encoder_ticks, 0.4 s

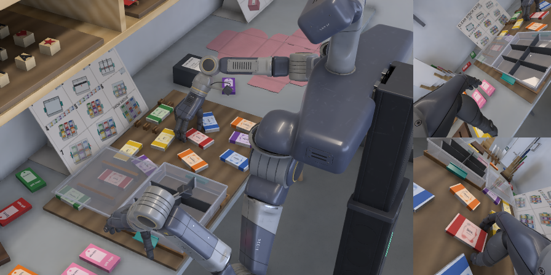R joints 45 63 -82 65 96 -67 -67, 543 -181 26, 0 0 -100, 22 98 0, 64, tips 15 7 124, 23 86 125, 6 86 125, -10 40 66, -22 40 59. L joints 90 38 -40 115 65 -109 -31, 341 401 173, 0 0 -100, -94 34 0, 96, tips 15 12 123, 21 -106 124, 4 -106 125, -13 -107 122, -28 -104 102. Torso joints 591. Base. Camera -250 1098 1188, 39 -68 -62, -87 -50 0
2561,2760,1110,2787,3137,1288,1291,64,15,7,124,23,86,125,6,86,125,-10,40,66,-22,40,59,3074,2475,1590,3352,2784,807,1699,96,15,12,123,21,-106,124,4,-106,125,-13,-107,122,-28,-104,102,591,0,0,2048

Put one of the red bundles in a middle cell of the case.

2559,2763,1111,2788,3135,1285,1295,54,15,12,124,23,81,125,6,81,125,-10,40,66,-21,40,59,3073,2476,1590,3352,2784,807,1700,96,15,12,123,21,-106,124,4,-106,125,-13,-107,122,-28,-104,102,590,0,0,2048
